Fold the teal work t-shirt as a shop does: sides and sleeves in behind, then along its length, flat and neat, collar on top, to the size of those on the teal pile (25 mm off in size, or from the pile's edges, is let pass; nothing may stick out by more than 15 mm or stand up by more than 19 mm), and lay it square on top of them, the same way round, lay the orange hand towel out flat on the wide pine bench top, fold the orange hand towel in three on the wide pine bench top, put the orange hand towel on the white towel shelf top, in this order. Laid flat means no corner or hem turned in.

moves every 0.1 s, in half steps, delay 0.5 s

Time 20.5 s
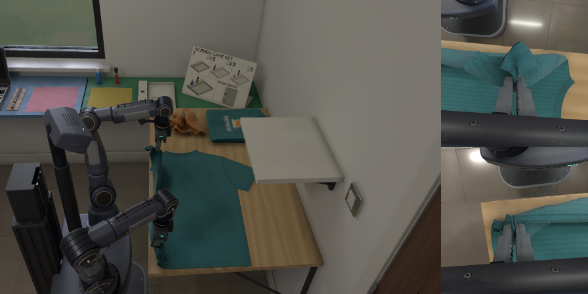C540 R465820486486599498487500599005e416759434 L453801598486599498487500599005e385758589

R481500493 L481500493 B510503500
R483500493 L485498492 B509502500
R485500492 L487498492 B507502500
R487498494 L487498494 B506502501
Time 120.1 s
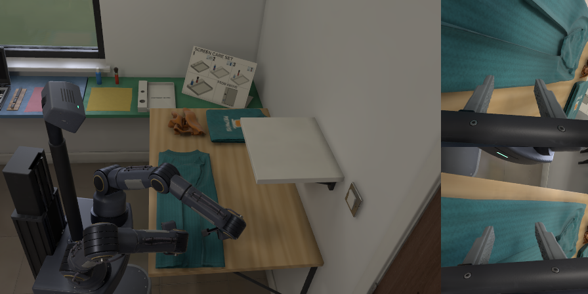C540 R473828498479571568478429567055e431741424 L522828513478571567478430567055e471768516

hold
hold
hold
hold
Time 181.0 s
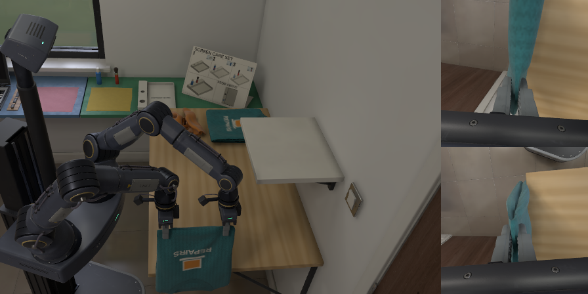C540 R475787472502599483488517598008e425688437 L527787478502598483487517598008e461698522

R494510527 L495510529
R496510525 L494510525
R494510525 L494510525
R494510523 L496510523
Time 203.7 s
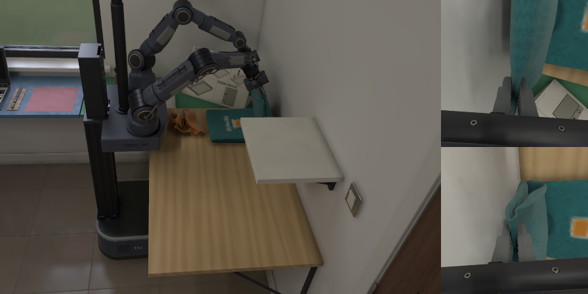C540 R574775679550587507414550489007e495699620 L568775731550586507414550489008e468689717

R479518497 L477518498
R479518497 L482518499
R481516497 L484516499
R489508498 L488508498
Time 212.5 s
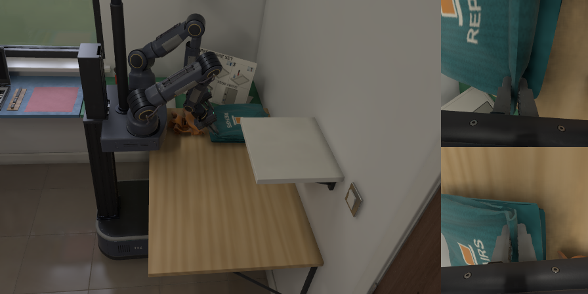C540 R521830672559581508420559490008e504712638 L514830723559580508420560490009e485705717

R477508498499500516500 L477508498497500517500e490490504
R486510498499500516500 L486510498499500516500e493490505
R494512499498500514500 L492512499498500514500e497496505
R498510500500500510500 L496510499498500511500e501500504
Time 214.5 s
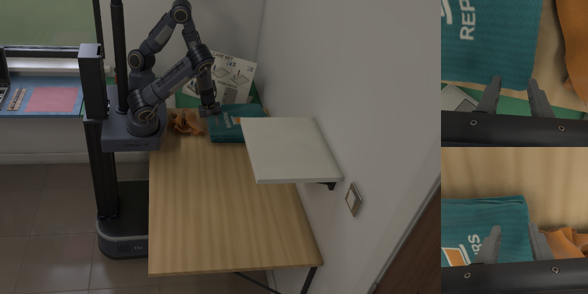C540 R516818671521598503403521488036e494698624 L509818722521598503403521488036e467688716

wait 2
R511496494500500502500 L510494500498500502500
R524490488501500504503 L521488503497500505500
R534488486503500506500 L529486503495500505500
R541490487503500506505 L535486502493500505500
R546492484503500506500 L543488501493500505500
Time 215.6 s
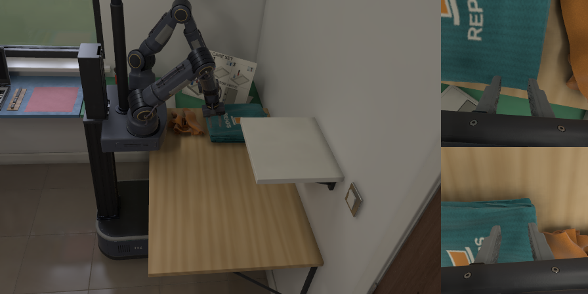C540 R522817669517598504402518488040e496700617 L514816723518598500402518487036e468689720

R577502486503500508503 L578500504488502504500
R579506487505500507500 L584504505488500504500
R581508489505500505504 L588506504488500504500
R586512490505498505500 L594510505488502504500
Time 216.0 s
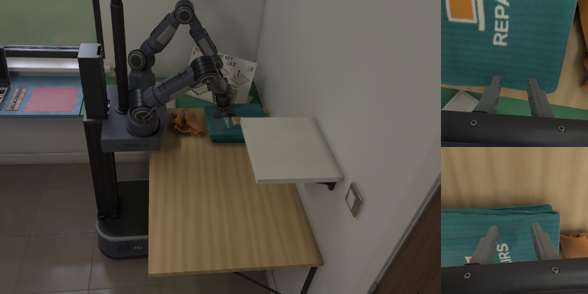C540 R534816665512599506401512488048e500706610 L526815724513599495402512486036e474693723

R584514493505498505500 L594512505488502504500
R582518491503500506500 L592512503490500504500
R576516494503500504504 L588512504492500501497
R566514495503500504500 L576512504492500501500
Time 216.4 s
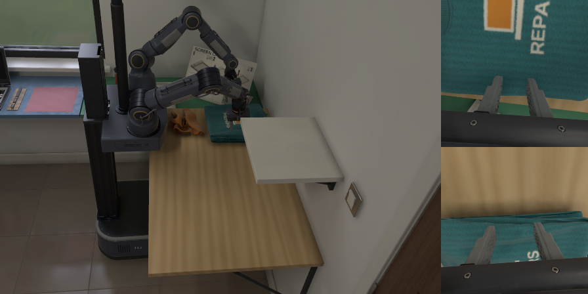C540 R552817662505599509401506488055e507717606 L545815725509599487401507486033e484704727

R558514497503500504500 L565512504492500501500
R536510498 L543506501
L516502501
R500496500
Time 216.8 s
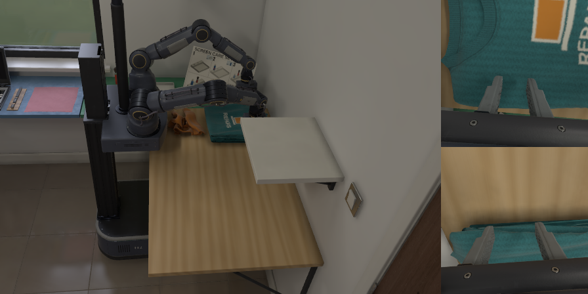C540 R570821660500599512401502488059e514731610 L565818725504598479401502487033e496724729

R498496498
hold
hold
R492508501 L498510500
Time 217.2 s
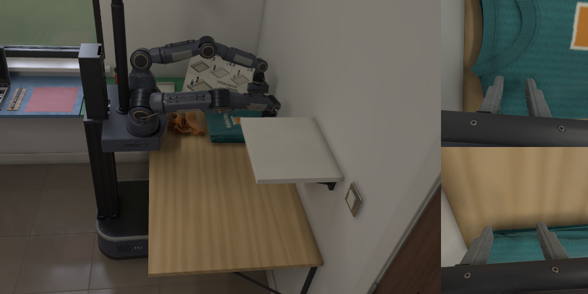C540 R581824660497599514401499487059e517740615 L577821726503597475401499487030e501739731

R486518504 L498522502
R485522505 L499530504
R485522507 L499530504
R487520506 L498526502
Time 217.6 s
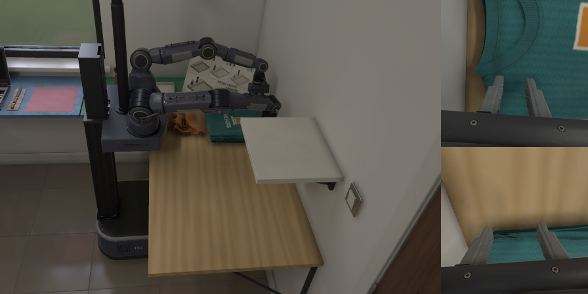C540 R581823659498599514401500487059e517740615 L577820726503597475401500487030e501740731

R489514508 L498520500
R491508508 L496514501
R493504507e502512502 L496510501
R495502505 L496506499
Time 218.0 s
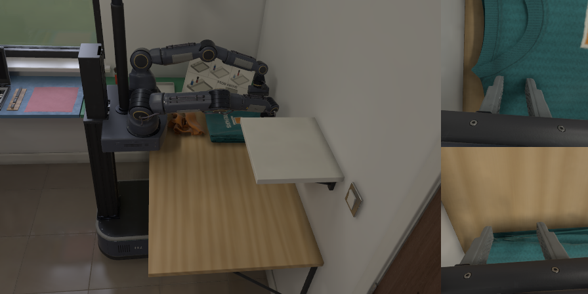C540 R578828661498599514401500487059e517741614 L578827727503597475401500487030e502745731

hold
hold
hold
hold
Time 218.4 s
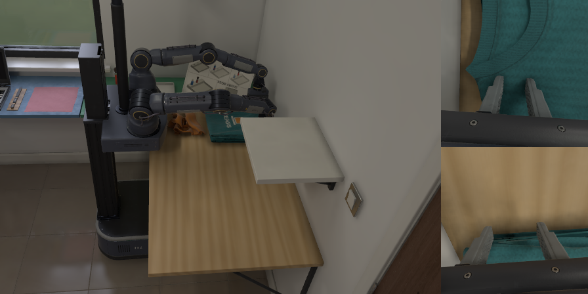C540 R577831662498599514401500487059e517742615 L578830727504597475401500487030e502748731

hold
R498496500
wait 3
R497498507
R496500513
R497500517
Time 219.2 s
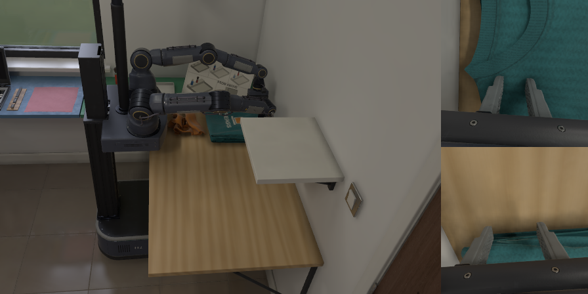C540 R577831663498599514401500487059e517742614 L578830727504597475401500487030e502748731

R497500517
R495500517
R494500515
R496500515
R496500515
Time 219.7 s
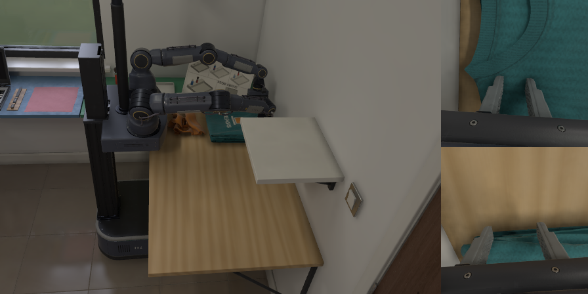C540 R577831664498599514401500487059e517742616 L578830727504597475401500487030e502748731

R496500515
R496498513
R495498509
hold
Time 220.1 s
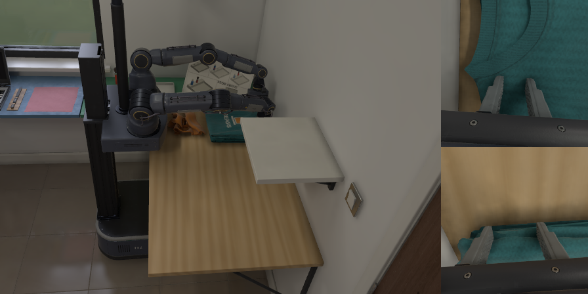C540 R576831668498599514401500487059e517743619 L578830727504597475401500487030e502748731

hold
hold
hold
R497500505
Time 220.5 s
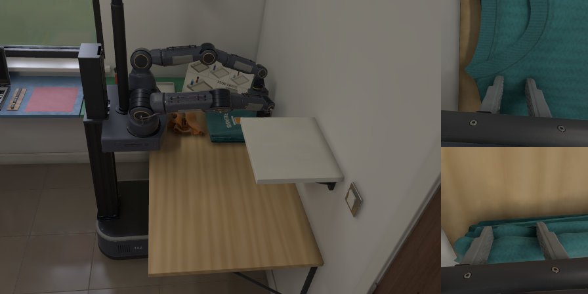C540 R576831671498599514401500487059e518743620 L578830727504597475401500487030e502748731

R498500511
R496498515
R496498515
R496498515
R496498513
hold
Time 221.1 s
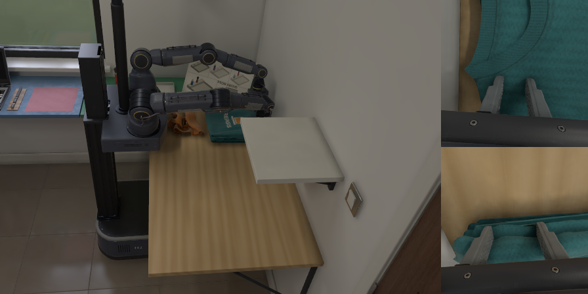C540 R576831672498599514401500487059e518743621 L578830727504597475401500487030e502748731

hold
hold
R498492498
R497484496
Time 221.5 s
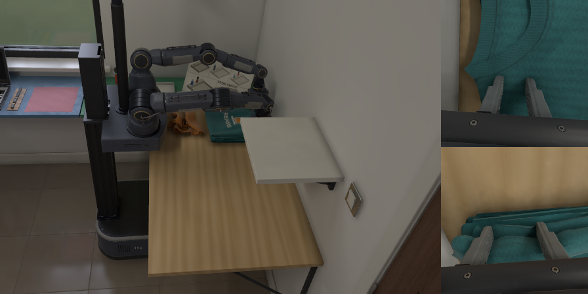C540 R575831675498599514401500487059e518744624 L578830727504597475401500487030e502748731

R499476492
R499472484
R501464480
R501458480
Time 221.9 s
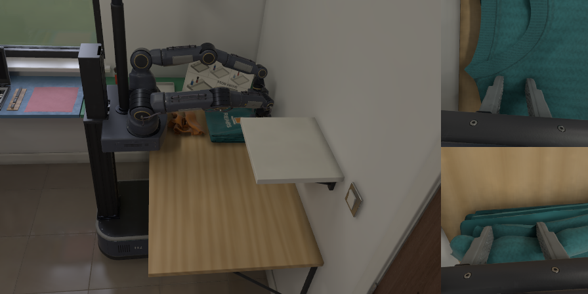C540 R575831675498599514401500487059e518743624 L578830727504597475401500487030e502748731

R499456484
R498456488
R497472494
R498490498
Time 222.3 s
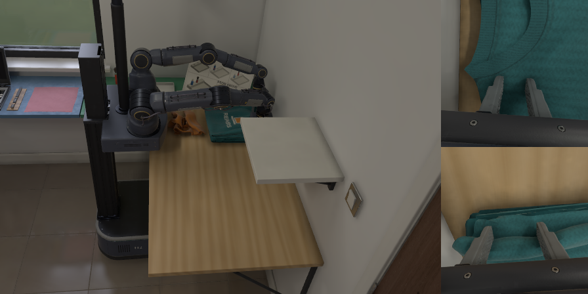C540 R576825672498599514401500487059e517739621 L578830727504597475401500487030e502748731

hold
hold
hold
hold
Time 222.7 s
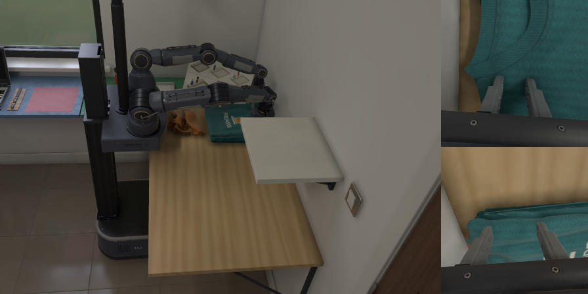C540 R576817670498599514401500487059e516734618 L578830727503597475401500487029e502748731

R495504519498500498497
R493508542496500499494
R491512556494500499500
R491512558494500499491
R491512554494500499500
R491514546494500499500
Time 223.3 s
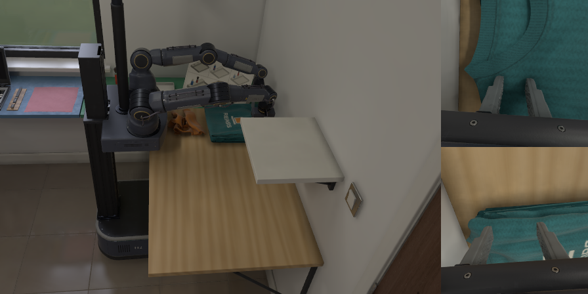C540 R576817670498599513401500488059e516735620 L578830727503597475401500487029e502748731

R493534530
R497552507
R499546496
R498524498
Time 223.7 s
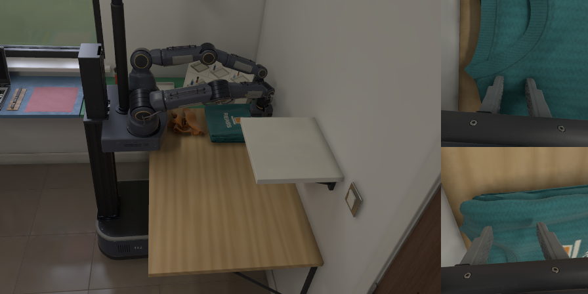C540 R575820682499600509401500487055e516738632 L578830727503597475401500487030e502748731

hold
R498496498
R502464488e501490484
R504442477e500474476
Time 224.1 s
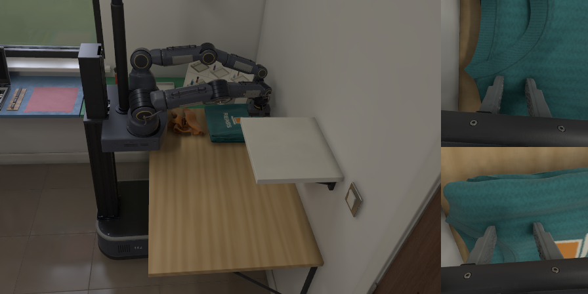C540 R574828687499600507401500487050e516745637 L578830727503597475401500487030e502748731

R508480472
R506534475
R502546486
R499524494
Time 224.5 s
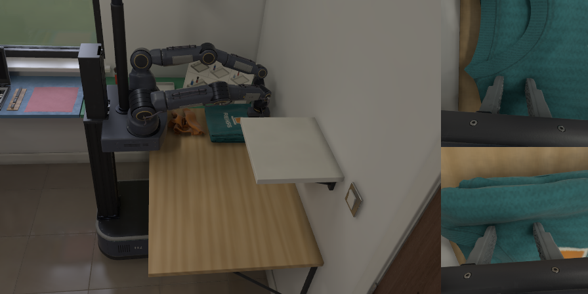C540 R574830687499600507401500487051e516745637 L578830727504597475401500487029e502748731

R498508498
R499496496
R500464488
R501442480
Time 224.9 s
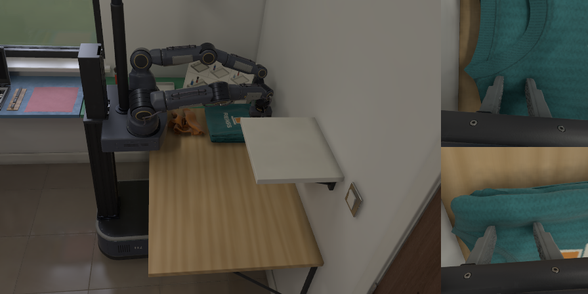C540 R576829682499600507401500487050e517745632 L578830727503597475401500487030e502748731

R500478476
R498534478
R498546486
R499524494
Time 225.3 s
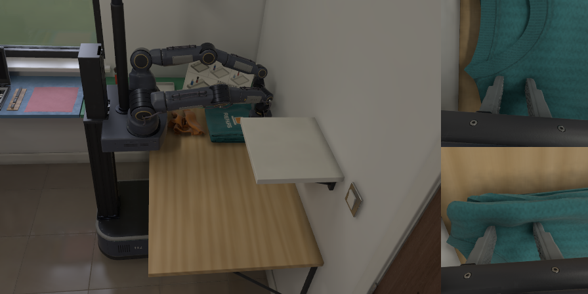C540 R576829681499600507401500487050e517743631 L578830727503597475401500487029e502748731

R498506498
R498496500
R498464500
R497434496502500500500
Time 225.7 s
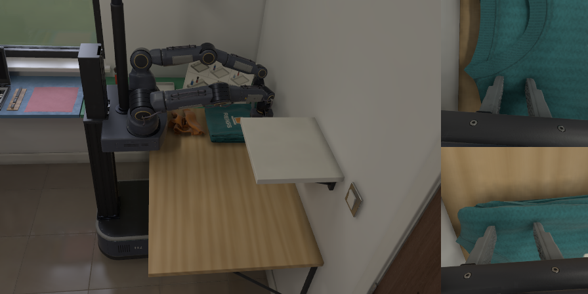C540 R576829676499600507401500487050e517744628 L578830727503597475401500487029e502748731

R495434481508500501500
R493452467512500502500
R494476475510500500500
R497490492
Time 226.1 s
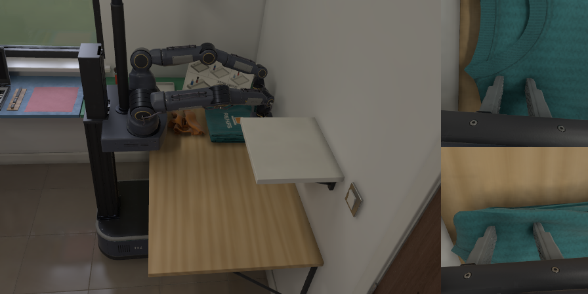C540 R577829676499600507401500487050e517742628 L578830727503597475401500487029e502748731

hold
hold
R499518482502500502506
R502536463504500501509
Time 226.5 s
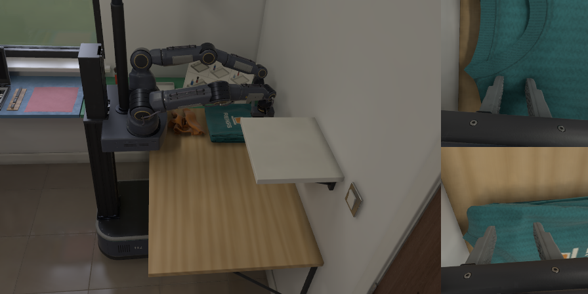C540 R576817672498599513401500487050e516734620 L578830727503597475401500487029e502748731

R504548461504500501500
R501550469504500499500
R499542484
R498528498
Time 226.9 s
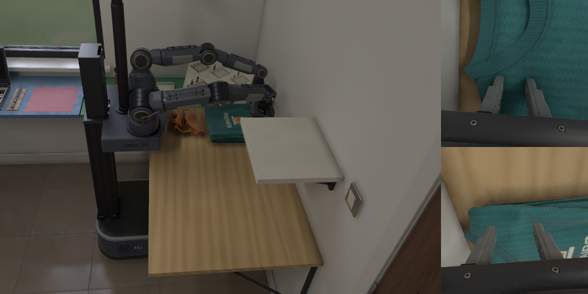C540 R576817671499599514401500487050e516735618 L578830727503597475401500487029e502748731

R496514513e505522507
R495504519
R497500519
R497500519
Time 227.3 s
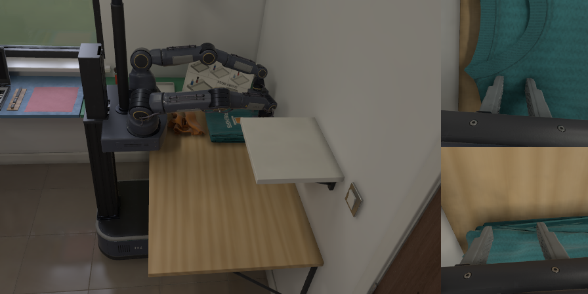C540 R577828664498598517401500487059e517740614 L578830727503597475401500487029e502748731

R495500517502500500500
R495500517504500501500
R495500519506500501500
R495498519
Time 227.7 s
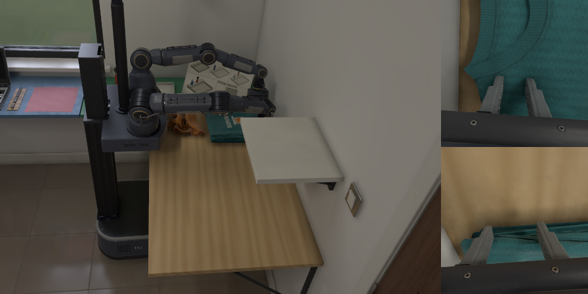C540 R576831667498598517401500487059e517743615 L578830727503597475401500487029e502748731

R495498517504500499500
R497498517504500501500
R496500515506500501500
R496500513
